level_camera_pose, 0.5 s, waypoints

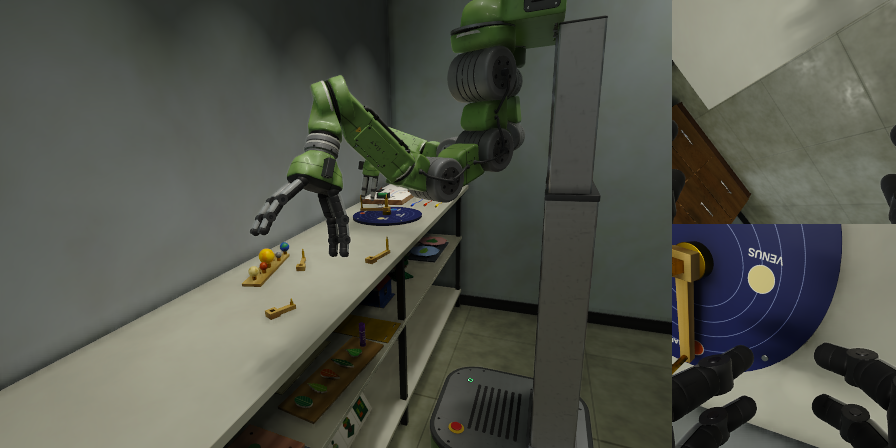R 114 311 1625, -13 96 23, -20 20 -96, 37, tips 18 -26 147, 18 27 147, -18 26 146, -18 -27 146. L -70 192 644, -26 87 -42, 81 43 39, 126, tips 18 74 147, 18 -74 147, -18 -74 147, -18 74 147. Base. Camera 437, -2 25 97, 100 7 0
R528578656487596523480520404037t500500500i500500500m500500500r500500500 L482548411474587458581543539126t500500500i500500500m500500500r500500500 B500500500

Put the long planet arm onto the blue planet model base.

R505581611464589526521535409037m500500499
